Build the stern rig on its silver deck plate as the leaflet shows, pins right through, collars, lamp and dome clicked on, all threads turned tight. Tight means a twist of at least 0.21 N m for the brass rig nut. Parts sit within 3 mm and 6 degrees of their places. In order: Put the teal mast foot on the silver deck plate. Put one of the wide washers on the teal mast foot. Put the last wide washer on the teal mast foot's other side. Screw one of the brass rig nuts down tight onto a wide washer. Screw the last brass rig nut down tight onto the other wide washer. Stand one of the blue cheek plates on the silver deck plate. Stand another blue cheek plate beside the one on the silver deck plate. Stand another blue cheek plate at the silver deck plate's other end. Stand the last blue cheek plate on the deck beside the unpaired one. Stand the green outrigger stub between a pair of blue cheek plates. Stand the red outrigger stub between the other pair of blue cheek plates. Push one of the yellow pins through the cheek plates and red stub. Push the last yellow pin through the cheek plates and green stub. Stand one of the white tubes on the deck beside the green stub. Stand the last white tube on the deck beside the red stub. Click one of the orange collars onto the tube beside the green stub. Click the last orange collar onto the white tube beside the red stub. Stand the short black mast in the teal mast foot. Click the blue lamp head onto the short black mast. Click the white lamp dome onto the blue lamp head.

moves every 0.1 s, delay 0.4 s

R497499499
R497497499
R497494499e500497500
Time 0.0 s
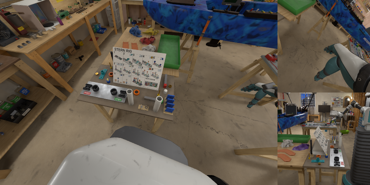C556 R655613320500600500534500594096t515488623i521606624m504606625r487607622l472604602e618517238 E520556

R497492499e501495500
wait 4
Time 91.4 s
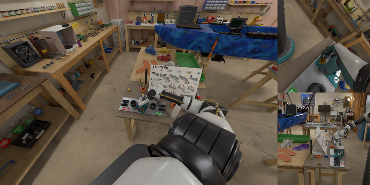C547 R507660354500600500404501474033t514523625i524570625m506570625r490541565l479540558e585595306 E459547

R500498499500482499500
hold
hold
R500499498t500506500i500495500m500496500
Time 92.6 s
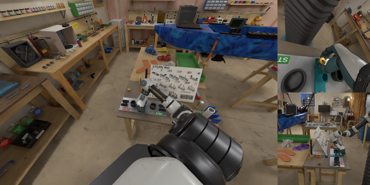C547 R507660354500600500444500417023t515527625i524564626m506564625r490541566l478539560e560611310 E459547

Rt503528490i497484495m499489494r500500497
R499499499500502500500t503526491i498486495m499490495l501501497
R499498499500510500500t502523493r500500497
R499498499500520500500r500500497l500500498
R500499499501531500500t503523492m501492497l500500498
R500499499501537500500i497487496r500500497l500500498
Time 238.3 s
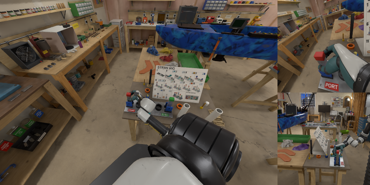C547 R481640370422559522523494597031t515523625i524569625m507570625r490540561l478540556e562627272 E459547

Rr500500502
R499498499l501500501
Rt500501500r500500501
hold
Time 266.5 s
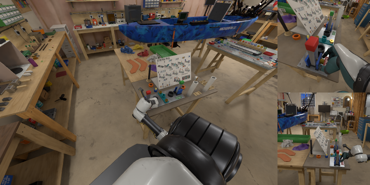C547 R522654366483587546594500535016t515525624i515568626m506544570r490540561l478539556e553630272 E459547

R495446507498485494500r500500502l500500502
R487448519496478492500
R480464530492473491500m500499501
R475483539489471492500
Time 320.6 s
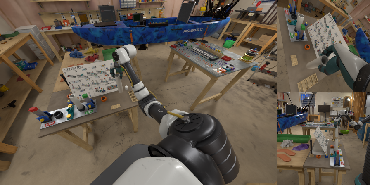C547 R461603387501600501410501543032t515522624i524569625m506569625r490543556l478542551e513604324 E459547

B502502500
B506507502
B513514506
B520522509
B527529511
B533536514
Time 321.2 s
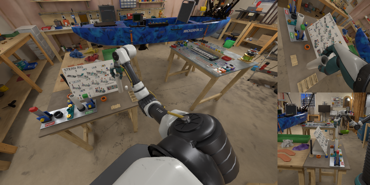C547 R460604387501600501410501543032t515522624i524569625m506569625r490543556l478542551e512604324 E459547

B538541516
B541546518
B544549519
B545551520
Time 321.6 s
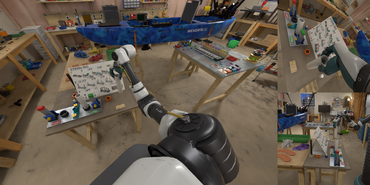C547 R459603387501600501410500543032t515522624i524569625m506569625r490543556l478542551e510604324 E459547

B547551520
B545550519
B544548519
Rt503519496i498489498 B541546518
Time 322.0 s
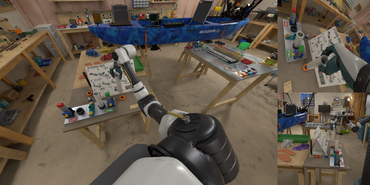C547 R460604387501600501410501543032t515522624i524569625m506569625r490543556l478542551e512604323 E459547

B537541516
B532536513
B527529511
B521523509
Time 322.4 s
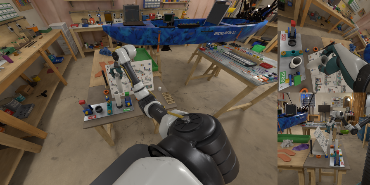C547 R461604387501600501410501543032t515522624i524569625m506569625r490543556l478542551e514604324 E459547

B514515507
B507507503
hold
hold
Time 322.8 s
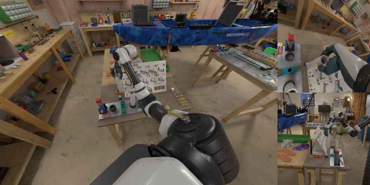C547 R462604387502600501410501543032t516522624i524570626m506569625r490543556l478542551e515604324 E459547

hold
Rt501520495
R495498498500500500500
R497498498
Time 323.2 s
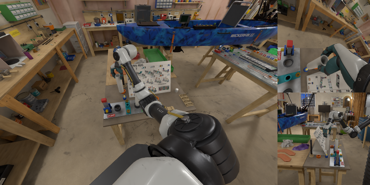C547 R462604387501600501410501543032t516522625i524570626m506569625r490543556l478542551e515604324 E459547

hold
hold
hold
hold
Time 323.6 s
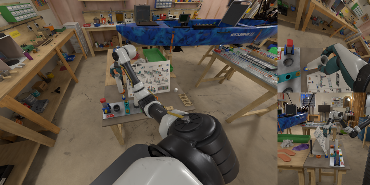C547 R460604387501600501410501543032t516522624i524570626m506569625r490543556l478542551e512604324 E459547

R496501490500501499500
R492504481499501499500t500519495
R489508470499502498500
R489510463499504498500
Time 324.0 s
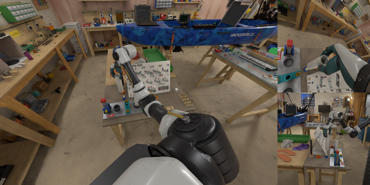C547 R461604387501600501410500543032t516522624i524570626m506569625r490543556l478542551e513604324 E459547

R489515457499506499500
R491517456500507501500
R493518461500507502500
R495517468500506502500
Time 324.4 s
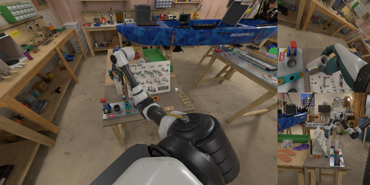C547 R458606381502600500410502544032t515522624i524569626m506569625r490543556l478542551e510607320 E459547

R497514479500504502500
R499510487500502501500
R500505494500501500500
hold
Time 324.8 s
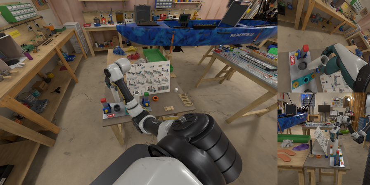C547 R455613365501600500415501552032t515522624i524569626m506569625r490543556l478542551e504618304 E459547

R499498498
hold
hold
hold
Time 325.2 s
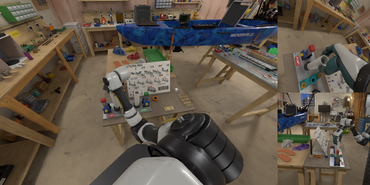C547 R454618359500600500417500556032t515522624i524569626m506569625r490543556l478542551e503622296 E459547

hold
hold
R499499499
hold
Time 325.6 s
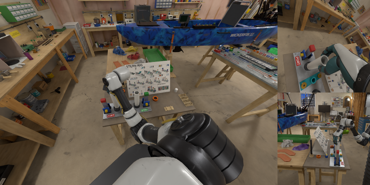C547 R454618359500600500417500556032t515522624i524569626m506569625r490543556l478542551e503622296 E459547

hold
hold
R499501499500500501500
R499503500499500502500
R500503500
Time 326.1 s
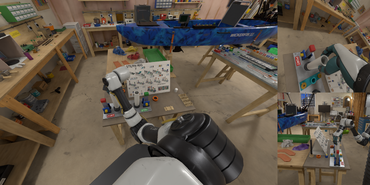C547 R454618359500600499417500556032t515522624i524569626m506569625r490543556l478542551e503622296 E459547

hold
hold
hold
hold
R500500497
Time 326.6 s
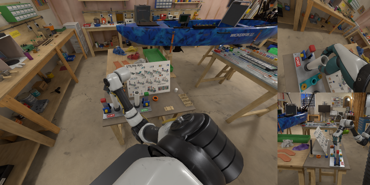C547 R454620359498600499417499556032t515522624i524569626m506569625r490543556l478542551e504622296 E459547

R500502497500500501500
R500504497
R500506498
R500509498
R500513498
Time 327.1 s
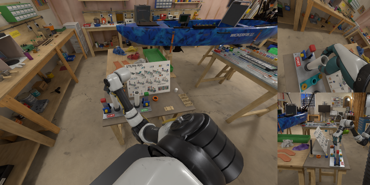C547 R454620359498600498417499556032t515522624i524569626m506569625r490543556l478542551e505623296 E459547

R500513498
R500512499
R500506499
hold
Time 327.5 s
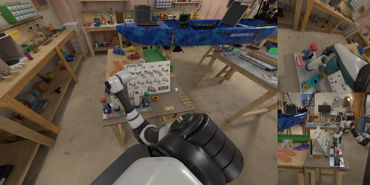C547 R454624359497600498417499556032t515522624i524569626m506569625r490543556l478542551e506624294 E459547

hold
hold
hold
Rt501510498i499494499m500496499
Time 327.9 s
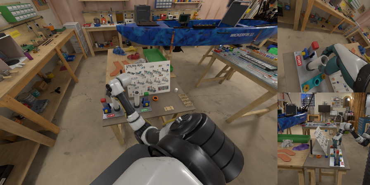C547 R454628359497600498417499556032t515522624i524569626m506569625r490543556l478542551e508625292 E459547

Rt499500500i500499500m500499500
Rt500498500i500502500m500502500
Rt500496500i500504500m500504500
Rt500492500i500511500m500510500r500499502l500499501
R499499499i500509499m500509500r500496504l501497503
Rt500497500i500505499m500506500r500499505l500499504
Rm500501500r500499503l500499503
R500493498i500499500r500500506l500501504
R500484499t500501500l501499504
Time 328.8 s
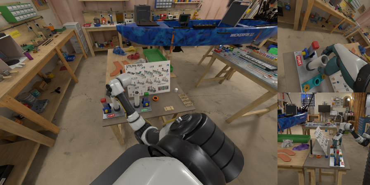C547 R454628359497600498417499556046t515515624i524577626m506576625r490543557l478541551e508626292 E459547

R501477503502500499500t500492500i500509500m500509500r500499505l501499504
R503477511503498496500i500509500r500500502
R504487524505497494500
R504502538505498494500
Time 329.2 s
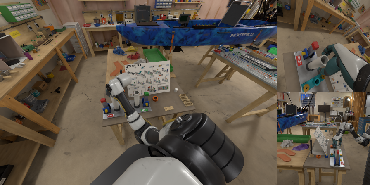C547 R454627359497600498417499556050t515514624i524579625m506579625r490540563l478540556e508625292 E459547

R502516547505499494500
R501525552505500495500
R501532552506501496500
R503536551506502497500
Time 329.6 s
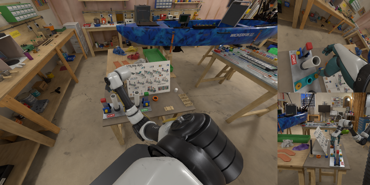C547 R455621366503600503416501554066t515507624i524588625m506587625r490540566l479539559e506622299 E459547

R504538546506502498500
R505539543507502498500
R505537537507501498500
R504533529506500498500
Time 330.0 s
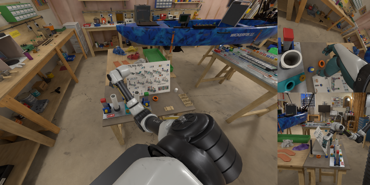C547 R456632387510599509416503554067t515506624i524588625m506588625r490540566l479539559e507616308 E459547

R502526521506500499500
R500519513505500499500
R499511506
R499504502
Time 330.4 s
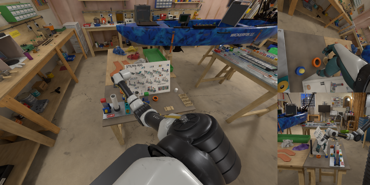C547 R458648405513598516417502556067t515506624i524588625m506588625r490540566l479539559e507612314 E459547

hold
hold
hold
hold
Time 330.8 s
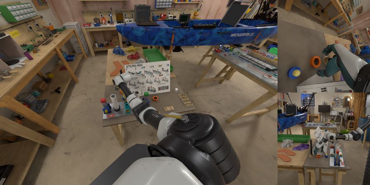C547 R458655410515597521417500556067t515506624i524588625m506588625r490540566l479539559e505609316 E459547

R500507498
R500516498
R500520498
R500516499
R500513498
R500511498
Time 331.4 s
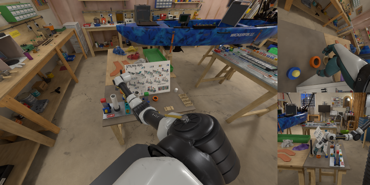C547 R458656411514597521417500556067t515506624i524588625m506588625r490540566l479539559e505609316 E459547

R500506498
hold
hold
Rt500505500i500494500m500495500
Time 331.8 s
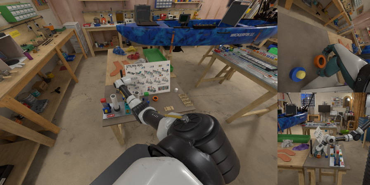C547 R459664410515597521417500556067t515506624i524588625m506588625r490540566l479539559e504609316 E459547

hold
Rt500505500m500495500
Rt500504500i500495500m500495500
Rt500504500i500495500m500495500
Rt500504500i500495500m500495500
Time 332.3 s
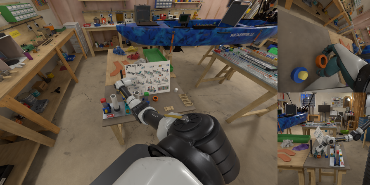C547 R459666410514597521417500556066t515507624i524587625m506587625r490540566l479539559e504609316 E459547

Rt500504500i500495500m500495500
Rt500504500i500495500m500495500
Rt500499500i500495500m500498500
Ri500495500m500501500
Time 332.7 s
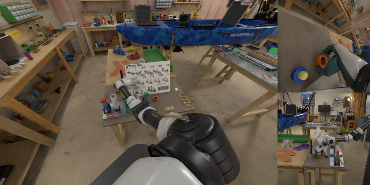C547 R458666410514597521417500556052t515513624i524580625m506579625r490540566l479539559e504609316 E459547

Rm500501500
Ri500499500
Rt501509499i500497500m500495499r500500499
Rt501517498i499494499m500492498r500500497l500500498
Rt501522496i499490498m500489497l501500497
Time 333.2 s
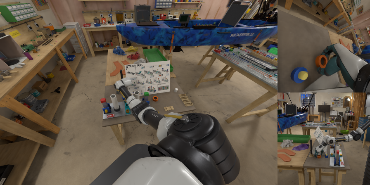C547 R458666410514597521417500556048t515513625i524576625m506576626r490540566l479539559e504609316 E459547

Rr500500497
R500499499501500500500i499488498m500488497r500500497l501501497
Rr500500497
Rr500500497l500500498
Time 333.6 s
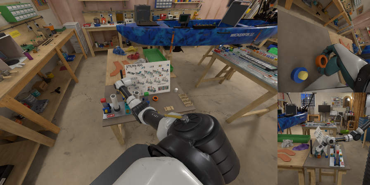C547 R459666411514597521417500556045t515516624i523576625m506576625r490540564l479539558e504609316 E459547

Rt501520496m500489497r500500497l500500498
R500494498
R500485498r500501497l500501498
R501473496499498500500
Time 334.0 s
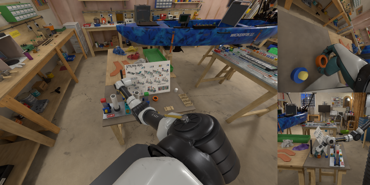C547 R458666411514597522417499556044t515516624i524575625m506575625r490540561l479540555e504609316 E459547

R502463492497494501500
R506456486495488502500r499501499l500501499
R510449479494481503500
R516446474495474504500
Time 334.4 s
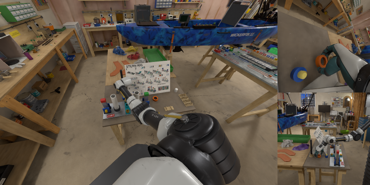C547 R459663410514597522417500556043t515516624i524575625m506575625r491541558l479540552e505609315 E459547

R522446471497470504500r500502499
R528450470500468503500
R532454468503467503500
R534460466504467502500
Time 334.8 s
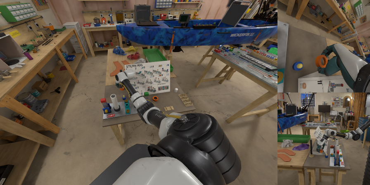C547 R461645404507598518408500539043t515516624i524575625m506575625r490542556l478541551e512611317 E459547

R537465463505467501500
R538470460505468500500
R539476458504469499500
R535485459502472499500
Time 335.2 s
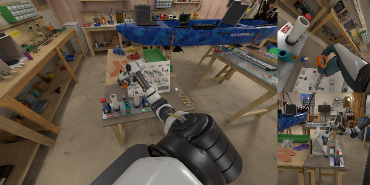C547 R472627392495598521400496496043t515516624i524575625m506575625r490543556l478542551e531609321 E459547

R529494463500477499500
R522501471499483500500
R514505480499488500500
R507504489499493500500
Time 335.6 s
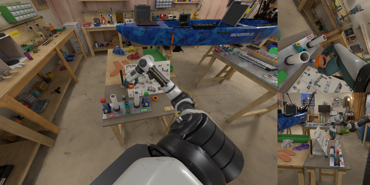C547 R487617377487596524411499454043t515516624i524575625m506575625r490543556l478542551e558599324 E459547

R502502495
hold
hold
hold
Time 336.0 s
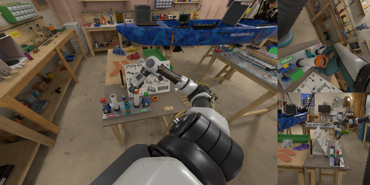C547 R494618367482596520424499435043t515516624i524575625m506575625r490543556l478542551e576585322 E459547

hold
R500501500499500499500
R500504501498500499500
R499506501498500499500
R499505500
R499505499
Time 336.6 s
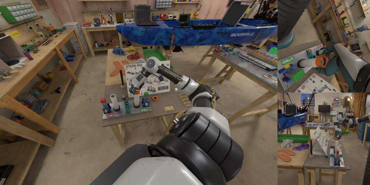C547 R495618366482596519425499434043t515516624i524575625m506575625r490543556l478542551e577584322 E459547

R500505499
R499506499
R499507499
hold
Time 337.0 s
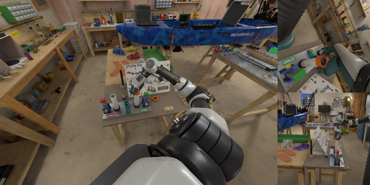C547 R495620366483597517425498434043t515516624i524575625m506575625r490543556l478542551e574588322 E459547

hold
hold
hold
hold
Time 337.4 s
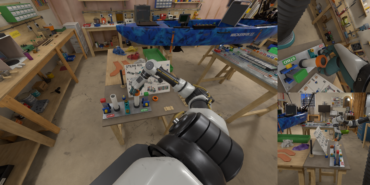C547 R495623366483597517425498434043t515516624i524575625m506575625r490543556l478542551e574589321 E459547

R499504500t502531493i499485497m499485496
R499507500t503537489i498481496m499481494
R500510499t503539488i498480495
R500513500t504539488m500481494
hold
R499511501
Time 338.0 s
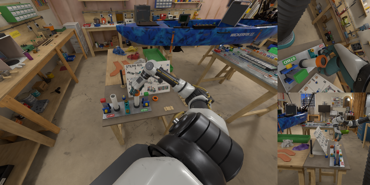C547 R495624367483597517425498434043t515516624i524574625m506574625r490543556l478542551e574590321 E459547

R499506501
R499502501
R499500501
R499498500
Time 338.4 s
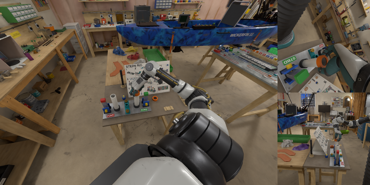C547 R495625367482597518424498434042t513516624i524573625m505574625r490543556l478542551e573590322 E459547

hold
R499499499
hold
hold
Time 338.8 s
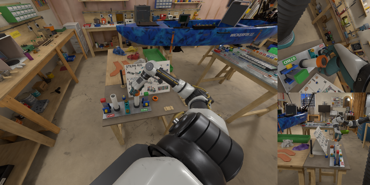C547 R495624367483597517424498435042t514516624i524573625m505574625r490543556l478542551e574590321 E459547

hold
Rt502521496i499491498m500490497
Rt499500500i500499500m500499500
Rt500498500i500502500m500502500
Rt500496500i500504500m500504500
Rt501491499i500511500m500511500r500499502l500499501
Rt501492500i500511500m500511500r500496503l500499504
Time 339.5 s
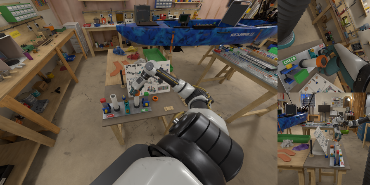C547 R495624366483597517425498434043t514516624i524573625m506574625r490543556l478542551e574590321 E459547

Rt501496500i500506500m501506500r500499505l500499503
Rt501501500m501500500r500499503l501499506
R500493498r500501505
R501483497t500502500m500499500r500499505
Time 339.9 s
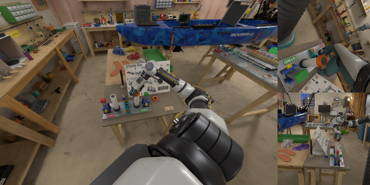C547 R495624366483597517425498434057t514509624i524581625m506582625r490542557l478541552e574590321 E459547

R506476500498501499500t500498500i499503500m500503500r500499505l500500502
R513474506495504499500r500500502
R523481517491509499500m500503500r500500501
R534491529490514498500i500501500
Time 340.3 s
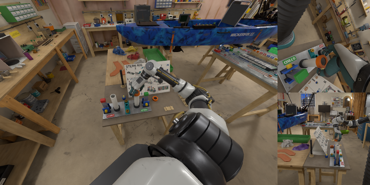C547 R495623366483597517425499434062t515508624i524585625m506584625r490541562l479540558e574589321 E459547

R540507535490516498500
R541524536493516498500
R539538530495515497500
R538547523497514496500
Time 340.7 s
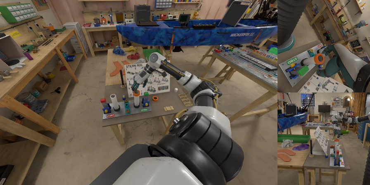C547 R502615371486598510419494441066t515506624i523587625m506587625r490540566l478540559e578580323 E459547

R536551515498513495500
R534552509499512495500
R530548503499510495500
R526541499499507495500
